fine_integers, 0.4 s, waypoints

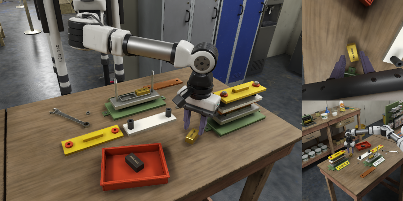R 866 112 906, 1 1 -100, -88 -47 -1, 37. Base. Camera 1266 -254 1343, -74 40 -55, 47 88 1
86640,11192,90568,-26899,16084,-37,3653,0,0,0

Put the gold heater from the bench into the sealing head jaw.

86563,11191,88436,-26910,16071,-36,3653,5,-3,-1
